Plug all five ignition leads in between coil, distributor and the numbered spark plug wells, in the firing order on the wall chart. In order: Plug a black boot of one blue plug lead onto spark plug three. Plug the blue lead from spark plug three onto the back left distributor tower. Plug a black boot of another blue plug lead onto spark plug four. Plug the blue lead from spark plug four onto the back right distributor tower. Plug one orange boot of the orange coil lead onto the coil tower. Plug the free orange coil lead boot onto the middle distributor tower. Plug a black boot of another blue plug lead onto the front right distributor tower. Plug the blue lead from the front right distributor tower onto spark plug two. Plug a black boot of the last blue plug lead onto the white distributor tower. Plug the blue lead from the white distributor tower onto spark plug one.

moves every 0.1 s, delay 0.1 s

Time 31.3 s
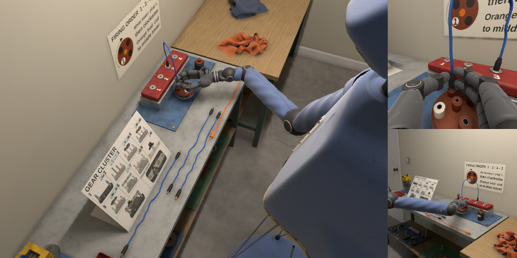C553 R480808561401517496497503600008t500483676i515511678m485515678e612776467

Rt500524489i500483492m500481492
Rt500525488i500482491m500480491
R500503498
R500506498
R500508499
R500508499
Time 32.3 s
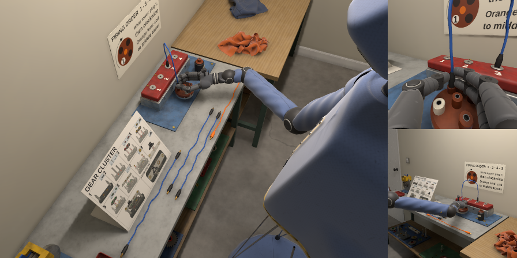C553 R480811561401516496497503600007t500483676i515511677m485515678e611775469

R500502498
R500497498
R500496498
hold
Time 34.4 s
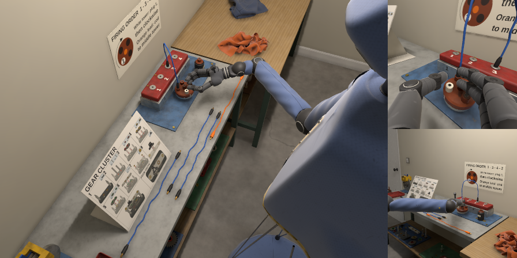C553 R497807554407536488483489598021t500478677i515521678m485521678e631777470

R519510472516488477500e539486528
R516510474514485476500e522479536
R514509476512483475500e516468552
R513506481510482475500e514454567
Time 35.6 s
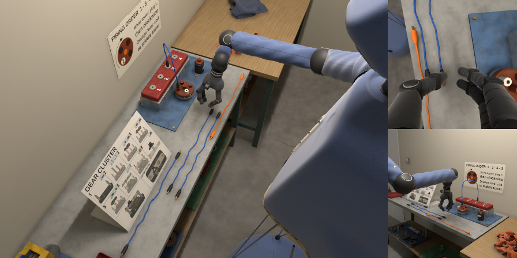C553 R517818533483598488417492556021t500478677i515521678m485521678e637732522

R509499492510488487500e471455527
R507499493508490490500e475466519
R505498495506493493500e480477512
R503498496503496496500e487488506
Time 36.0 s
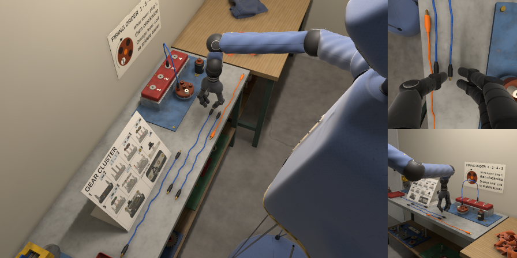C553 R520818531498600499410499543021t500478677i515521678m485521678e628718531

R501498498
R500499498500500499500
hold
hold
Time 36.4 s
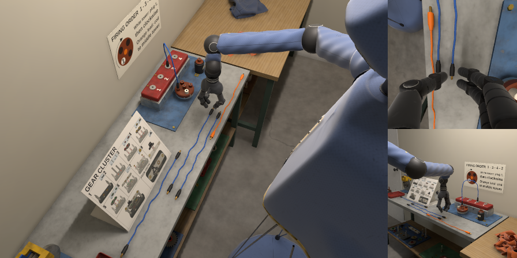C553 R521818530500600500409500542021t500478677i515521678m485521678e626716532

hold
R500503499e499498501
R500508498e498496502
R500514498e496495502
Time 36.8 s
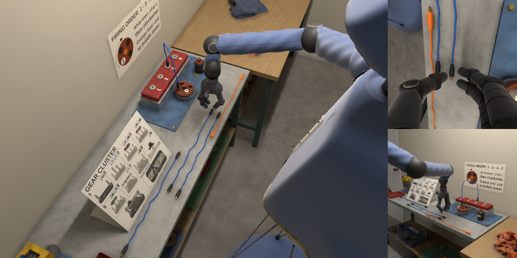C553 R521820530500600500409500542021t500478677i515521678m485521678e626715532

R499519498e495493503
R500521498e494492503
R500519498e494492503
R500514499e495493503
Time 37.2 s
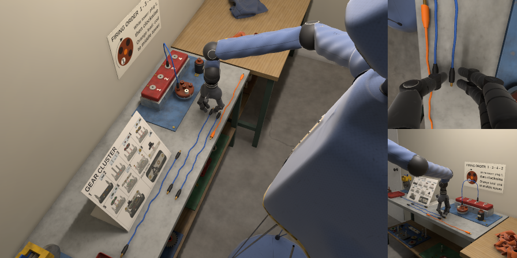C553 R520829530500600500409500542021t500478677i515521678m485521678e623712533

R501511499e496496502
R500507499e498499500
R500503499
R500502498500499500500
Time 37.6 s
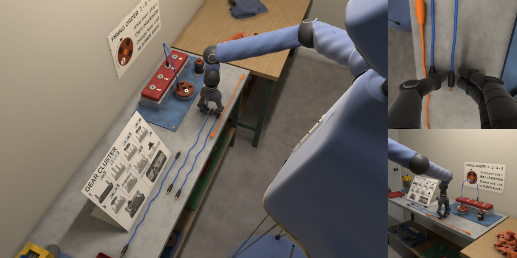C553 R520832530500600500409500542021t500477677i515521678m485521678e622711534

hold
Rt500505500i500495500m500495500
hold
Rt500505500
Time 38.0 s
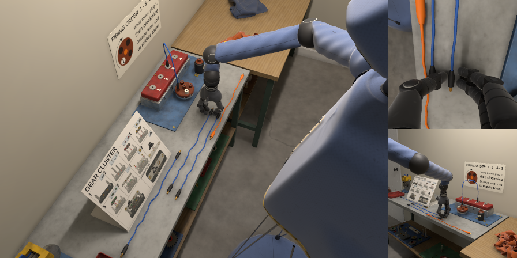C553 R520832530500600500409501541016t500480677i515518678m485518678e622711534

Rt500505500i500495500m500495500
Rt500505500i500495500m500495500
Rt500501500m500501500
Ri500495500m500501500
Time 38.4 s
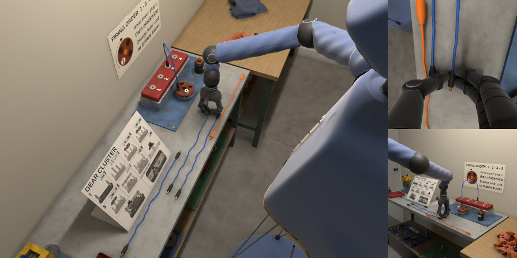C553 R520832530501600500409501541010t500482677i515513678m485515678e621711534

Rt500506498i500497499m500496499
Rt500516494i500491496m500487496
Rt500525488i500485492m500480492
Rt500527487i500482491m500479491
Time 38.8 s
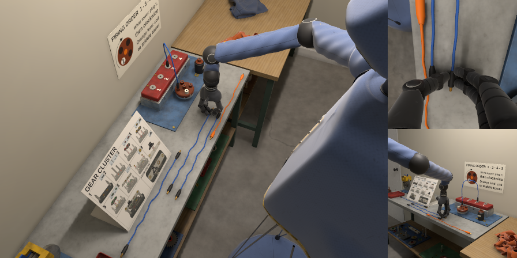C553 R520832530500600500409500541007t500484676i515512678m485514678e621711534

Rm500480491
Rt500525488
hold
hold
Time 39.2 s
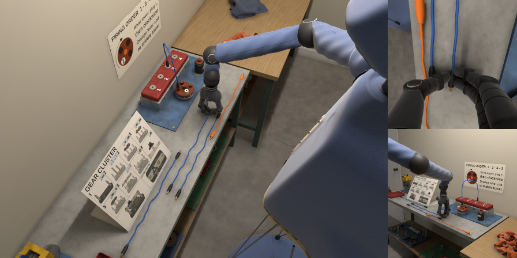C553 R520832530500600500409500541006t500484676i515512678m485514678e622711534

hold
R502498498
R501494498
R500485500499502502500
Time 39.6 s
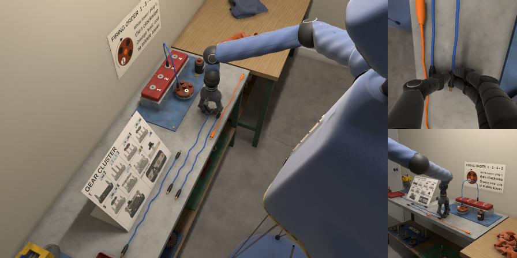C553 R520832530500600500409500541006t500484676i515512678m485514678e622711534

R498475503498504504500
R497467507495508507500
R494462510492511511500
R492460516490516515500
